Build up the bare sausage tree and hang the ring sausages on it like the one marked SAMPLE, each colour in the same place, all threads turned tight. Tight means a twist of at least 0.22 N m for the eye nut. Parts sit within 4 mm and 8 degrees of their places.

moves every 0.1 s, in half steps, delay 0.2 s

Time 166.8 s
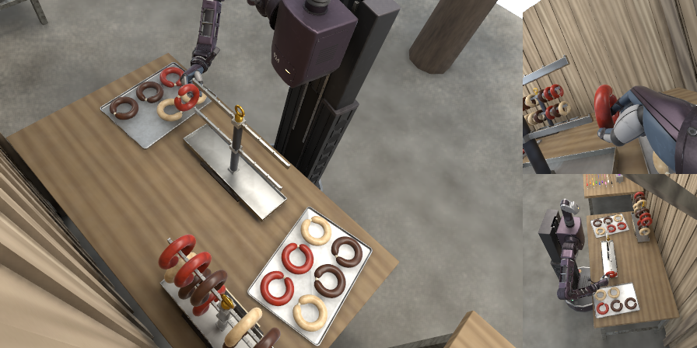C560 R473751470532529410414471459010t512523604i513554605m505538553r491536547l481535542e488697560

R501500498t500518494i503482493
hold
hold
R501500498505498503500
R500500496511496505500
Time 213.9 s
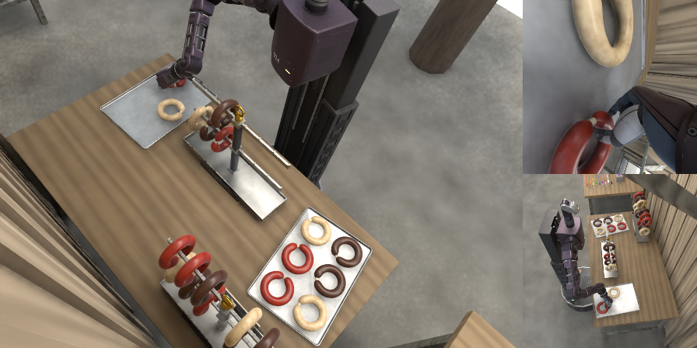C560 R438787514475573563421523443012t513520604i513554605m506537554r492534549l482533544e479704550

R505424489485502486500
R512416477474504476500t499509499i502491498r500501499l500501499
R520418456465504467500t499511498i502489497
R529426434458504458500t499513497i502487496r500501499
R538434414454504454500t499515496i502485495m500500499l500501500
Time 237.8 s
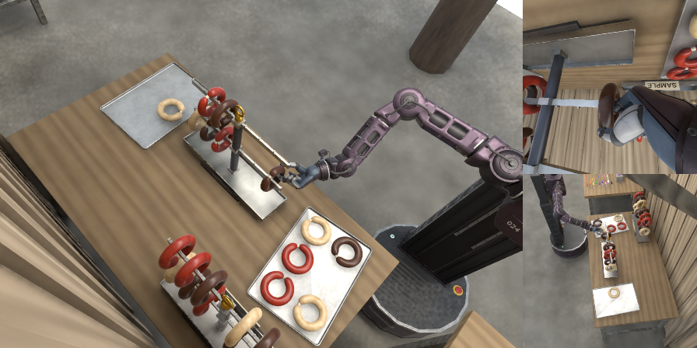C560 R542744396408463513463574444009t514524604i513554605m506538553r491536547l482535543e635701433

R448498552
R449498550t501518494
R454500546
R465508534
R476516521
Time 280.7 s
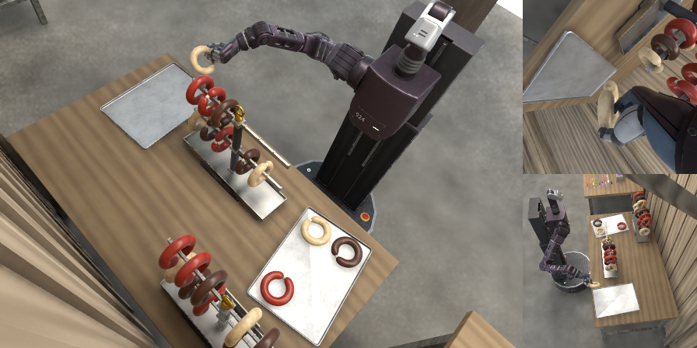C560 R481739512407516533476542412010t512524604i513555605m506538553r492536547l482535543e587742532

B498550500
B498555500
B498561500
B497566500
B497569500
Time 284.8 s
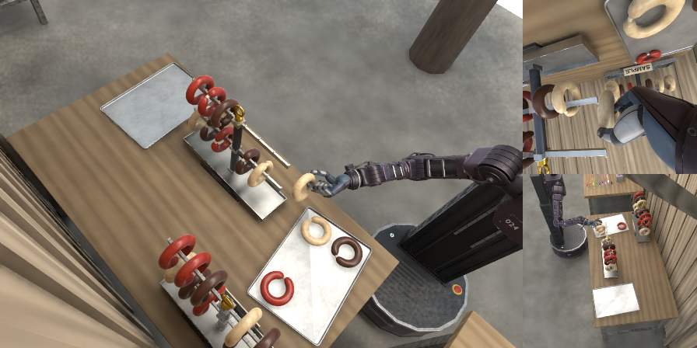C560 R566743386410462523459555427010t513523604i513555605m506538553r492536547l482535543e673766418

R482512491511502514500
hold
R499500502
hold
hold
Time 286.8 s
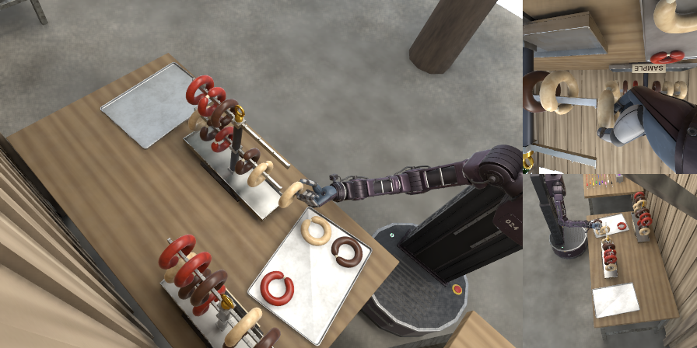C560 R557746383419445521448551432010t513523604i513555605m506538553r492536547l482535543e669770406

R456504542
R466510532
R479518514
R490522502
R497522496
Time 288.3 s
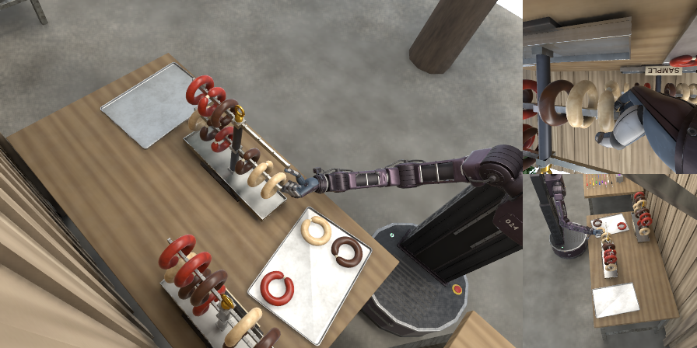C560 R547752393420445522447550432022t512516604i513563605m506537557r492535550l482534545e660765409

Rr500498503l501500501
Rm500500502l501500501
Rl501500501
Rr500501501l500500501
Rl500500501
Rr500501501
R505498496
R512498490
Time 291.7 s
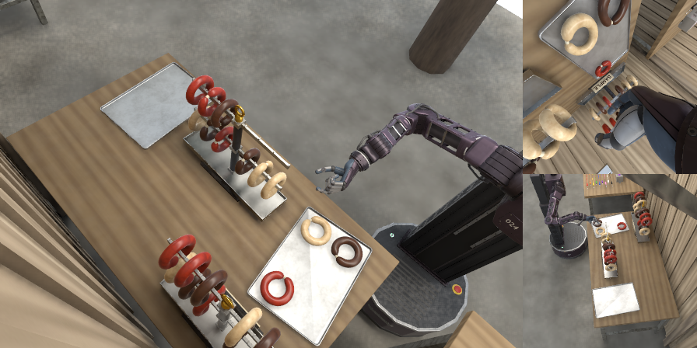C560 R572736382403523501506533406023t512514604i513564605m505537563r492534555l482533550e661732445

R529516465475532449500
R526526466473538452500
R525534468473542457500
R524540472471544460500
R522544475469546464500
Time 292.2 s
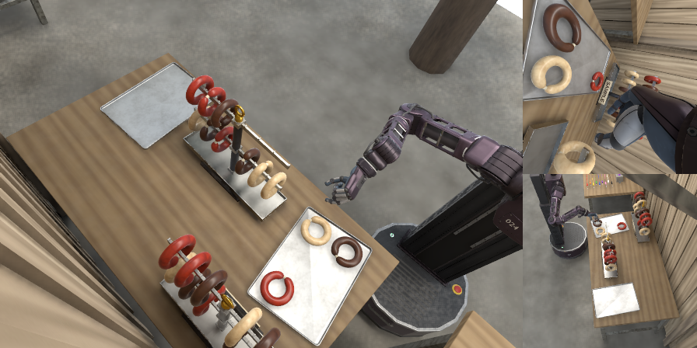C560 R579740375423563514492512401023t512514604i513564605m505537563r492534555l482533550e652728442

R521548477465548467500
R520548479464548470500
R518548482463548472500
R517546484462548474500
R514546487461548475500
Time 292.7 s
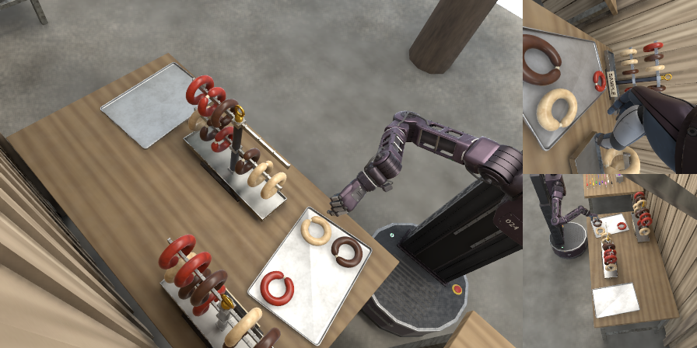C560 R584751370448584518460495409023t512514604i513564605m505537563r492534555l482533550e649733437

R513544489459546479500
R512542490458546481500
R511540492457546483500
R510536494455546483500
R508532497454546485500
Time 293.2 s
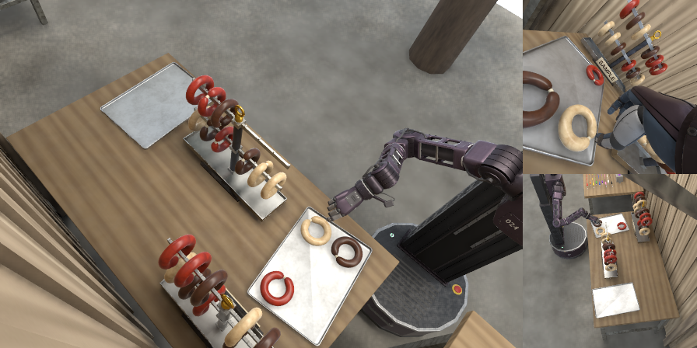C560 R589763367472596502423479439023t512514604i513564605m505537563r492534555l482533550e655747431

R507528499455544488500
R504524500455542491500
R504520502459538492500
R503514499471526494500
R503508499484516496500
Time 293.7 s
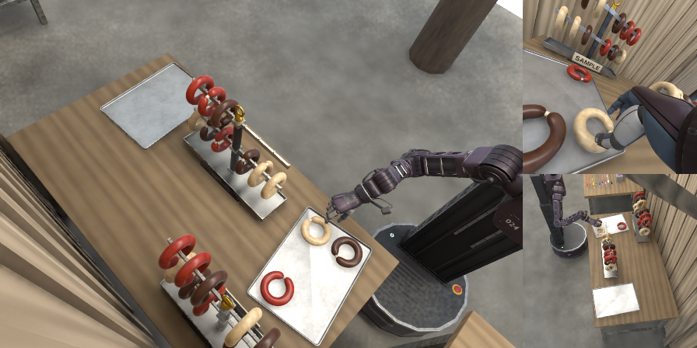C560 R590770365479594474406473480023t512514604i513564605m505537563r492534555l482533550e668763420

hold
hold
hold
R501508498
R501520498
R501538498
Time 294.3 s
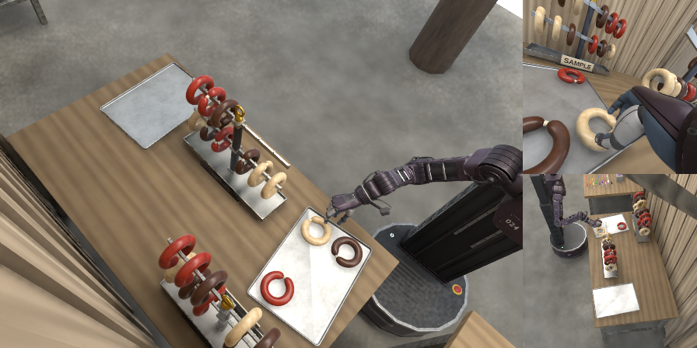C560 R590771365478591466404474492023t512514604i513564605m505537563r492534555l482533550e674767415

R501552498500502500500
R500558500
R503554499
R503538499
R501524498
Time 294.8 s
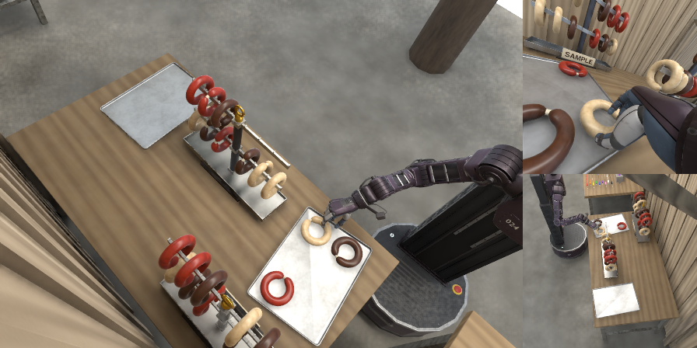C560 R590780365477591466404474493023t512514604i513564605m505537563r492534555l482533550e678769413

hold
hold
hold
Rt500504501i500496501
hold
Rt500504500i500496500
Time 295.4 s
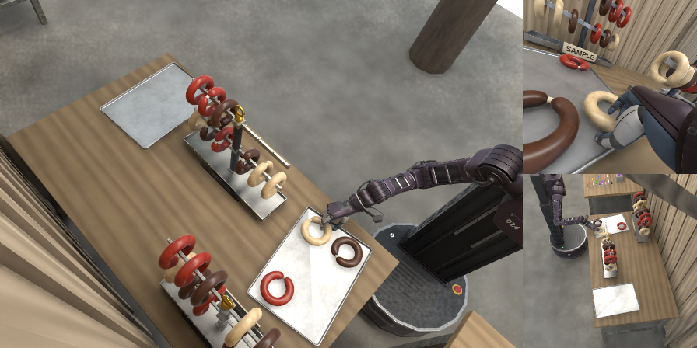C560 R590786365477591466404474493023t513515604i513564605m505537563r492534555l482533550e680769413

Rt499504500i500494500
Rt499504500i500494500
Ri500494500
R501502498t499501500i500500499
Rt500506499i501492498m500500499r500500499
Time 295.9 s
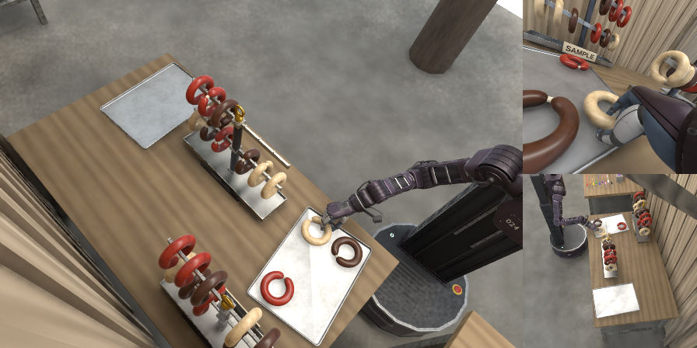C560 R590786365477591466404474493014t514521604i513558606m505537563r492534555l482533550e680769413

Rt500514496i502485495m500500497r500500497l500500498
Rt501519494i503479493l501500498
Rm500500497
Rm500500497r500500498l501500498
Rt500512497i502486496r500500498
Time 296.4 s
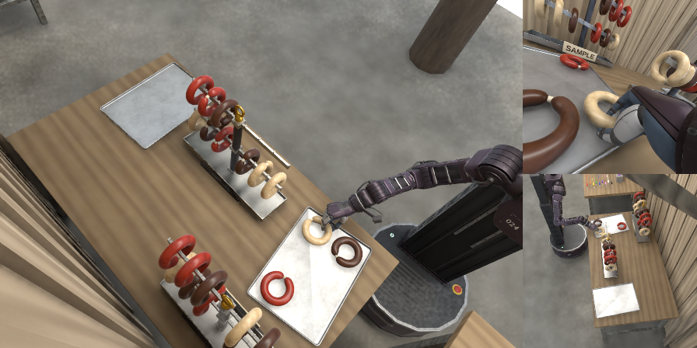C560 R590786365477591466404474493010t514523604i513556605m505537560r492534553l482533548e680769413

Rt499506498i500491498m500500497r500500498l500500498
Rr500500498l500500498
Ri501491498m500500497r500500498
R501496498r500500498l500500498
R501490498
R501470498t500508498i501492498m500501498r500501499l500501499
R501448498503498504500e477488518
R500434500512492508500e469484525
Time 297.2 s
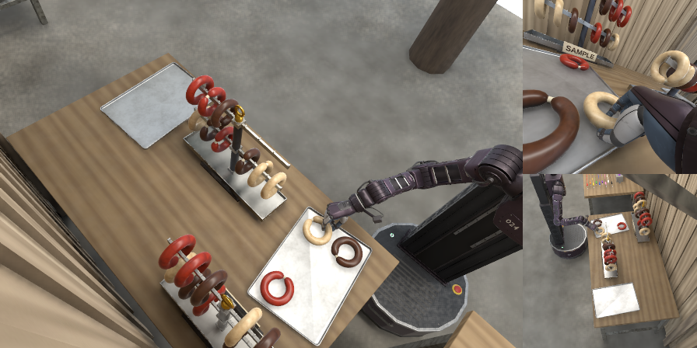C560 R590786365478591466404474493011t513522604i513555605m505537554r492534549l482533544e680769413

R498432499523488516500r499501499l500501499e465478529
R495436502535482525500t501510498i502490497e464474531
R493442505545478530500t501512497i502488496
R487446511551476533500t501514497i502486496r500501499
R483448516552476534500t501516495i502485495
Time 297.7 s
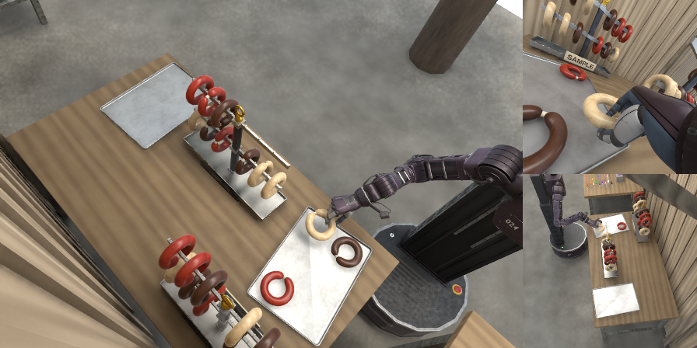C560 R590772366471593476407467483012t513522604i513555605m505538553r491535548l482535543e673766418

R477444519551478535500t502518494i503483494
R471442521551480535500t502519494i503482494
R467434521552482534500
R464428522553482532500
R460418520554484530500
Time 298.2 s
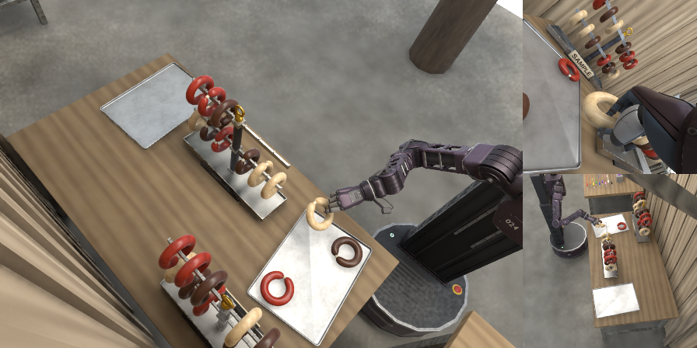C560 R584759371448585507424458450010t513523604i513555605m505538552r492536547l482535543e665756428

R457408518556486531500
R454398515557490529500
R451392513559490526500
R452394509561492522500
R454400510561492520500
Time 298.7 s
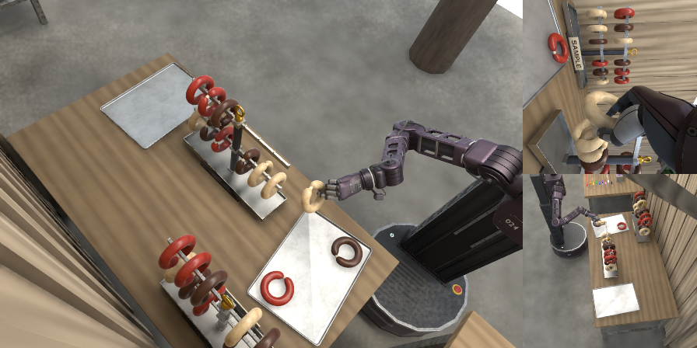C560 R573739377427559533442470424010t513523604i513554605m505538552r492536547l482535543e651739435

R459418510559494517500
R465436511553496511500
R478462509537498508500
R488480505521498504500
R496494503
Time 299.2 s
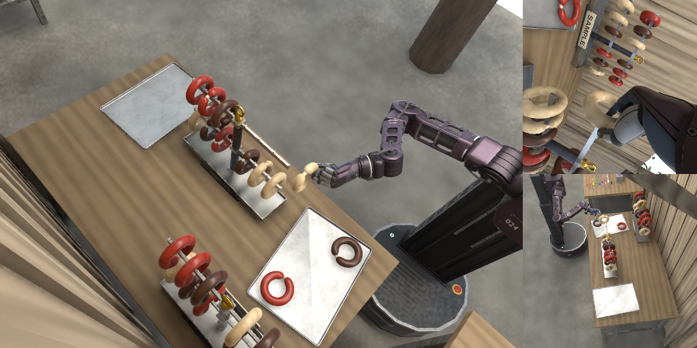C560 R562716380418527550449502414010t513523604i513554605m505538552r492536547l482535543e639718436

hold
hold
hold
hold
R501498498498502495500
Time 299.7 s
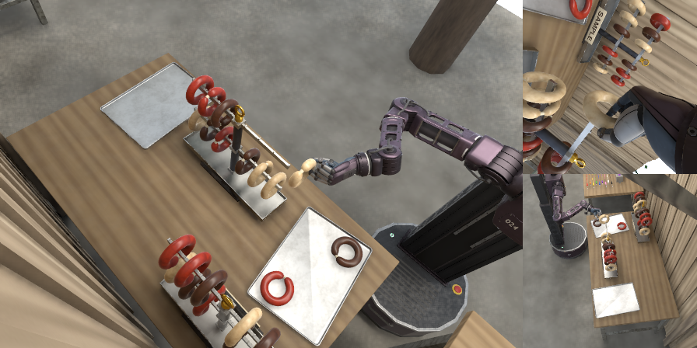C560 R560714381417521551450509414010t513523604i513554605m505538552r492536547l482535543e638716435

R497498501497502492500
R487498511497504489500
R474498525497502489500
R462498539497502492500
R453498548e508506506
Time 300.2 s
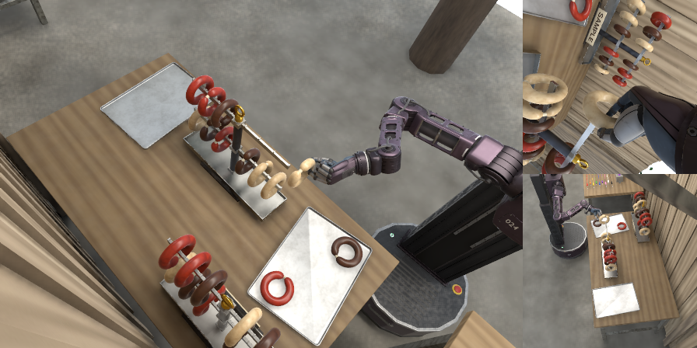C560 R559714382419526552449511415010t513523604i513554605m505538552r492536547l482535543e638715435

R448500552e506502505
R448498554
R448498554
R448498554
R448498552
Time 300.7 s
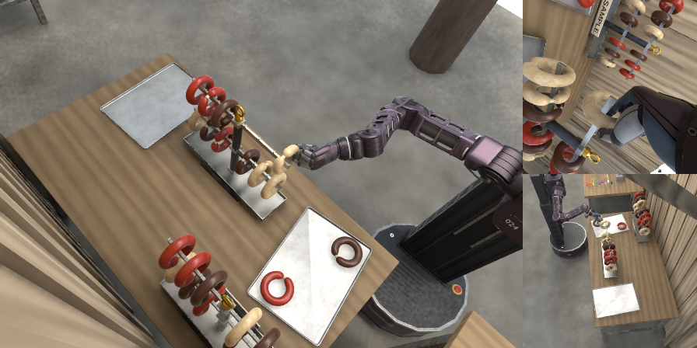C560 R548714393420530552449512415010t513523604i513554605m505538552r492536547l482535543e638715436

R450498553
R449498555
R450498553t504518494i503483494
R455502544
R463510533
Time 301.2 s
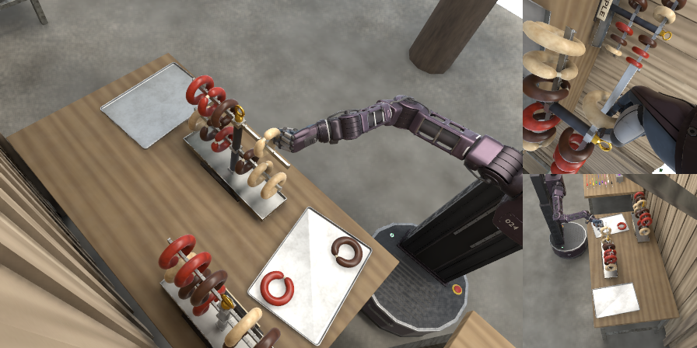C560 R535714407420530552449511415010t513523604i513554605m505538552r492536547l482535543e637713435

R478518516
R491522504
R497520496
R499516497t502514496i501487496
Rt501505499i500495499
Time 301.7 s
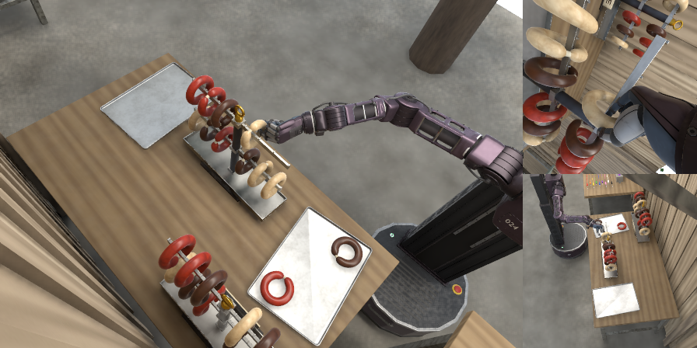C560 R527717414420529552449511415010t514523604i514554605m505538552r492536547l482535543e635709434

Rt500499500i500501500
Rt500497500i501503500
Rt500495500i501505500
Rt499493500i500507500m500499504r500500503l500500502
Rt499495500i499506500m500500505r500499503l500499503
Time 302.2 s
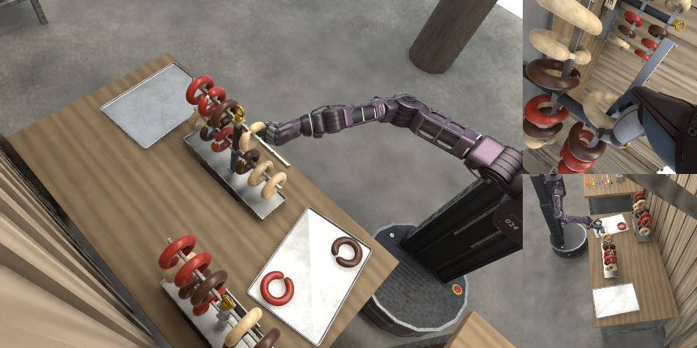C560 R527720414420529552449511415013t514521604i514557606m505538552r492536547l482535543e635709434

Ri499503500m500500506r500498506l500498505
Ri499500500m500500505r500500504
Rm500500504r500500503l500500502
Rm500499503r500500502l501500501
Rl501500501
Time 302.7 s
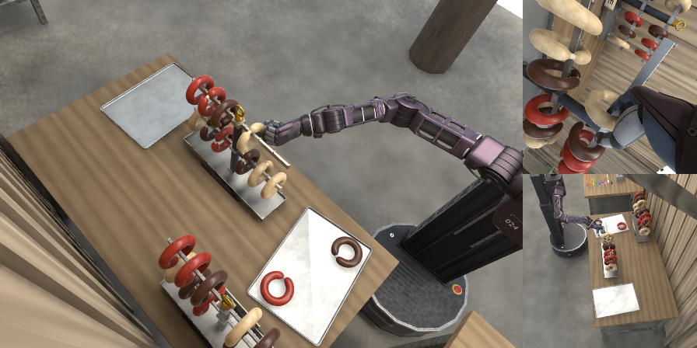C560 R527720414420529552449511415022t514515604i513564606m505537559r492534552l482533548e635709434

Rm500500501
Rr500500501l500500501
R499498497l500500501
R497498496
R496498495t499505501i499494500
hold
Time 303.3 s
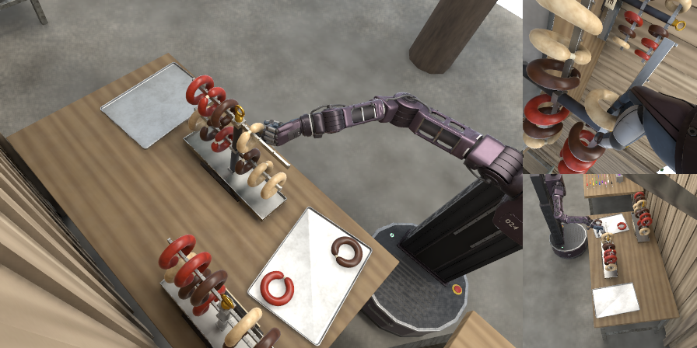C560 R527720414420529552449511415022t513515604i513563606m505537562r492534555l482533550e635709434

Ri500494500
Rt500505500i501493500
Rt500506500i501493500
Rt500502499i500497499
Rt501509498i501491497
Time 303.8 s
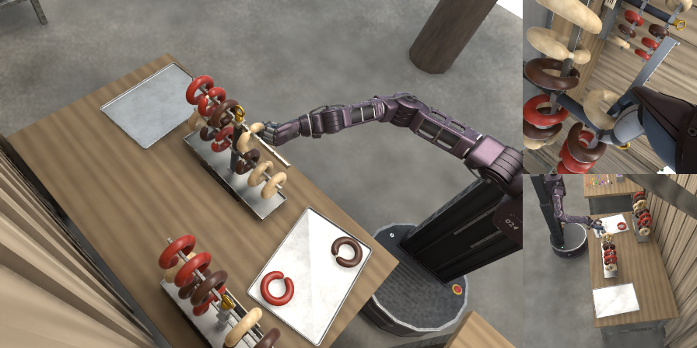C560 R526720413420529552449511415014t513520605i513556606m505537562r492534555l482533550e634708433

Rt501516495i502484494m500500497r500500498l500500498
Rt502521493i503480492l501500498
Ri503481493r500500498
R503496499i503481493m500500497r500500498l501501498
R503490499r500500498
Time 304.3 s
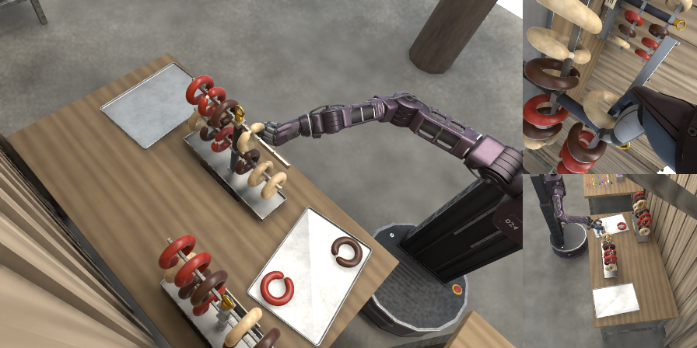C560 R526720413420529552449511415010t513523604i513554605m505537560r492534553l482533548e634708433

R504484497m500500497r500500498l500500498
R502480496
R502484496m500500498r500500498l500500498
hold
R503496499m500500498r500500498l500500498
